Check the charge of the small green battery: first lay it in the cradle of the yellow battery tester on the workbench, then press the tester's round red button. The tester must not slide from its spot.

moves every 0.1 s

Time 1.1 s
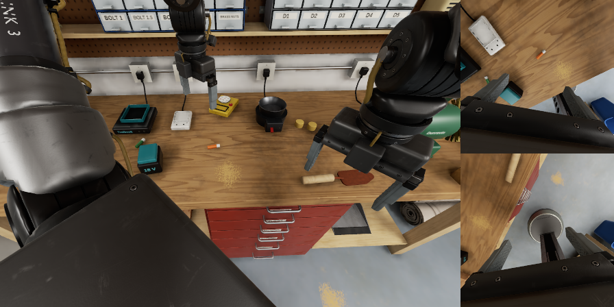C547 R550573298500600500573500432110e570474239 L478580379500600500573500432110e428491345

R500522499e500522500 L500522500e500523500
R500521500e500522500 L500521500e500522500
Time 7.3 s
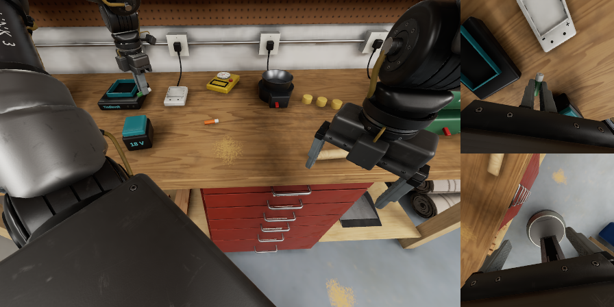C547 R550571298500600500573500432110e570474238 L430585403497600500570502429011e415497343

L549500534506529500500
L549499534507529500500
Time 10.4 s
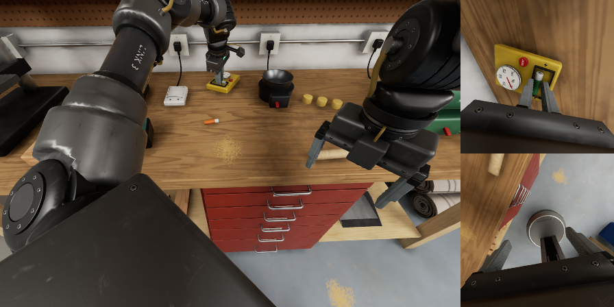C547 R550571298500600500573500432110e570473238 L491596445501596528460526412017e466518365

L502483498
L510482503503500499500
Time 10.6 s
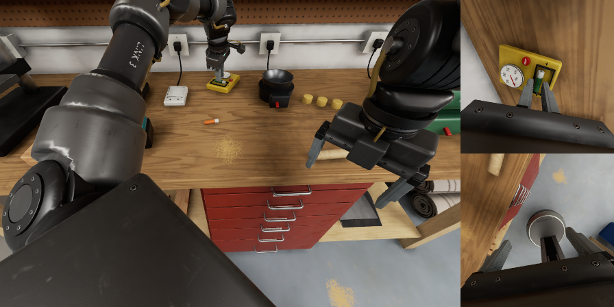C547 R550571298500600500573500432110e570473238 L491592444501596529460527412017e466516364

L518490509504500498483
L525496515505501498500e515517504
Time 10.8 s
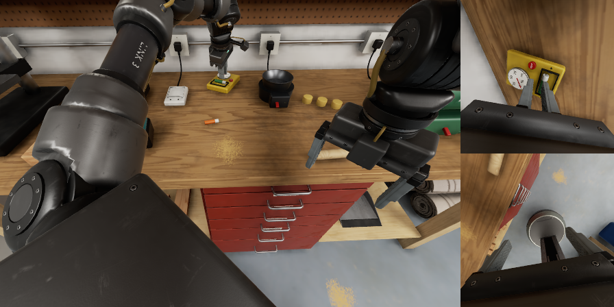C547 R550571298500600500573500432110e570474238 L496591447503595532460530413017e468516365

L524501516505501498500e517528508
L518509511504500498500e512527508
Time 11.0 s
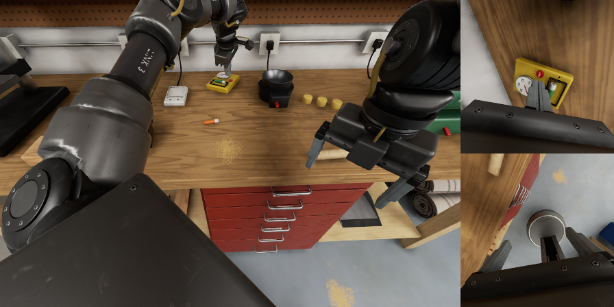C547 R550571298500600500573500432110e570473238 L500591450505594535460534415000e471521366

L511514506
L505513503
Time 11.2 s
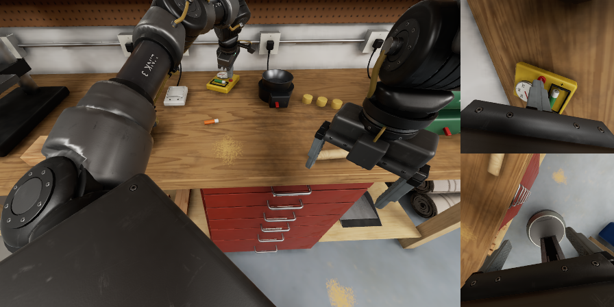C547 R550571298500600500573500432110e570473238 L502594451505593536460535415000e473525367

L502510501
L500507500e496499500
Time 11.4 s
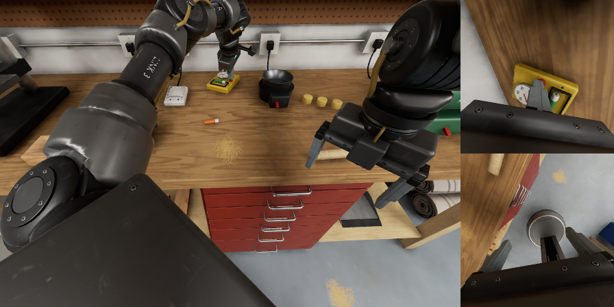C547 R550571298500600500573500432110e570474238 L502596451505593536460535415000e474527367

L500505500e496496499
L500503500e498497499
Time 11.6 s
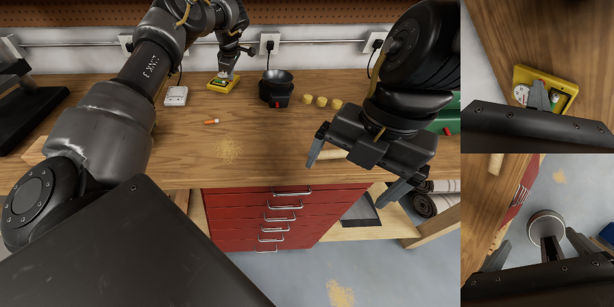C547 R550571298500600500573500432110e570474238 L503597451505593536461535415000e473526367

L500503500500500500500e500502501
Le499503501
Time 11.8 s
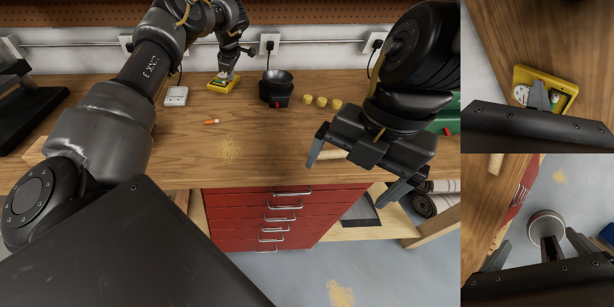C547 R550571298500600500573500432110e570474238 L503597451505593537461536415000e473526367

hold
hold
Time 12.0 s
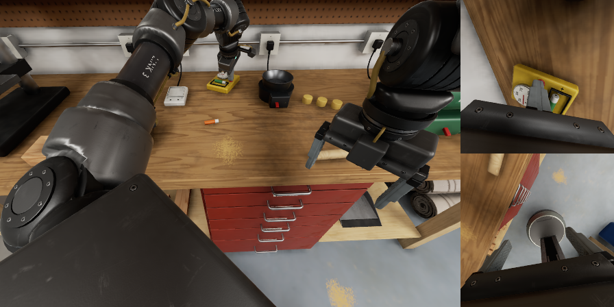C547 R550571298500600500573500432110e570474238 L503597451505593537460536415000e473526367

L500493500
L500485500500500500539e503499499
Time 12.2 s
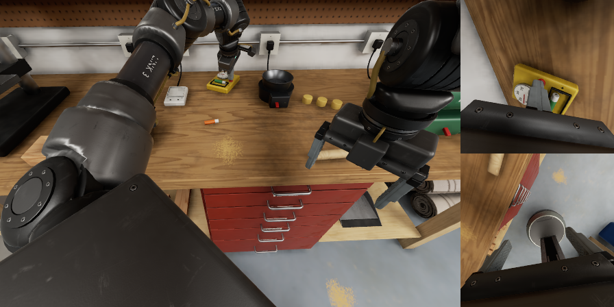C547 R550571298500600500573500432110e570474238 L502595451505593536460535415000e473526367

L499475498e504499499
L498469492500500500540e500494498
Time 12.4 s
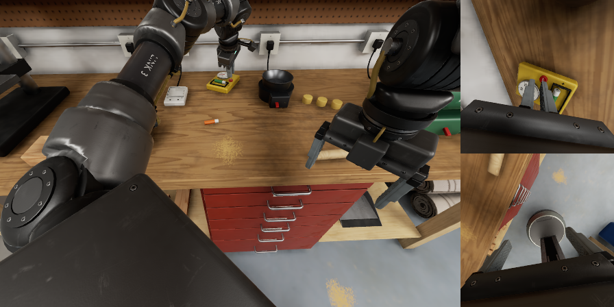C547 R550571298500600500573500432110e570474238 L502590450506593537461536415019e474526367

L495466482500500500540e482479497
L493469472500500501540e462469493
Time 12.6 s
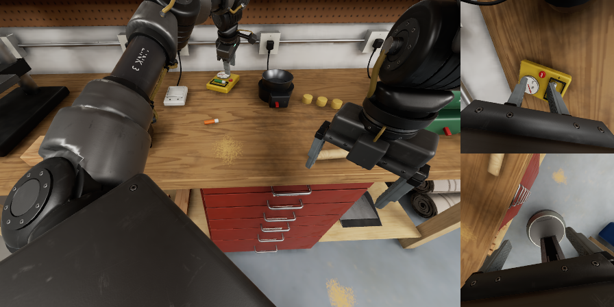C547 R550571298500600500573500432110e570474238 L501584446505593537460536415048e471522366

L490474464500500500540e452465491
L489480460500500500540e454471490
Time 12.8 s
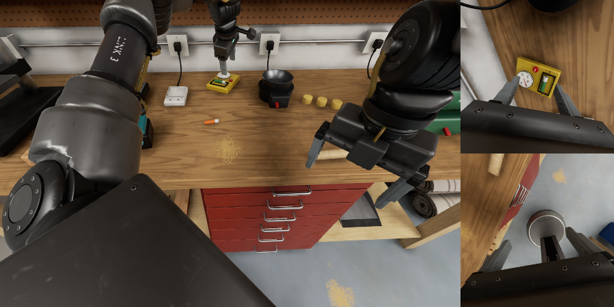C547 R550571298500600500573500432110e570473238 L499579439505593537460536416077e462515365

L490486464499500500540e462477489
L493489471e474482490
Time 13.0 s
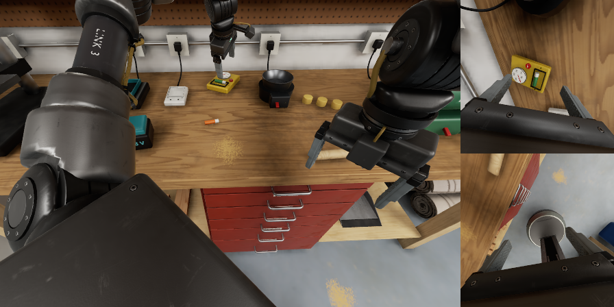C547 R550571298500600500573500432110e570474238 L498576432506593537460536416106e453510363

L496495483e487489493
L498498493
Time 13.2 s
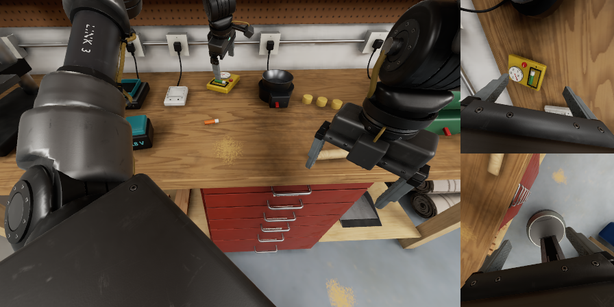C547 R550571298500600500573500432110e570474238 L497575429505593537460536415110e449508361

hold
hold
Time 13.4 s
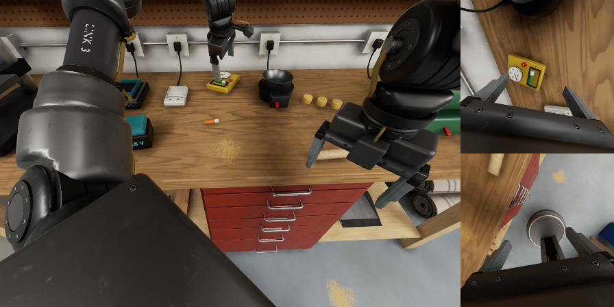C547 R550571298500600500573500432110e570473238 L496575429505593536460535415110e449507361

hold
hold
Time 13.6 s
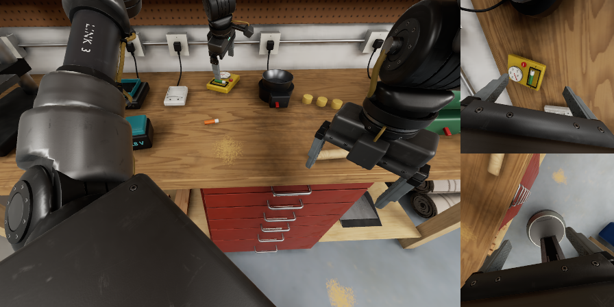C547 R550571298500600500573500432110e570473238 L496575429505593536460535415110e450507361

hold
hold
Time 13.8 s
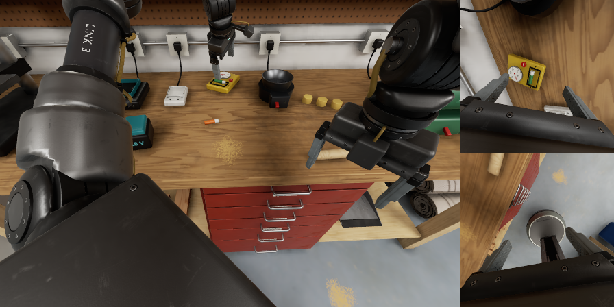C547 R550571298500600500573500432110e570473238 L496575429505593536460535415110e450507361

hold
hold
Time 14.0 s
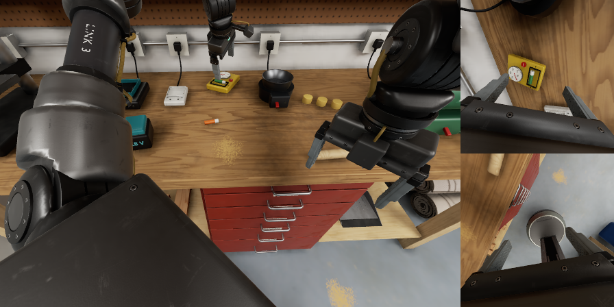C547 R550571298500600500573500432110e570473238 L497575429505593536460535415110e450507361

hold
hold
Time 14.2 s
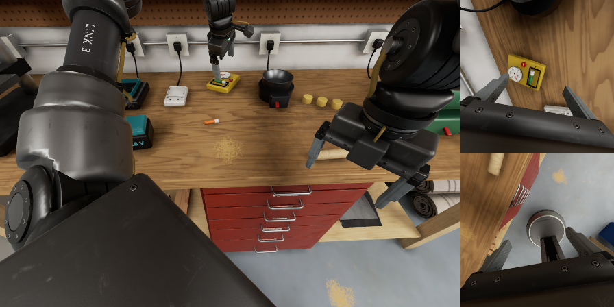C547 R550571298500600500573500432110e570473238 L497575429505593536460535415110e450507361

done
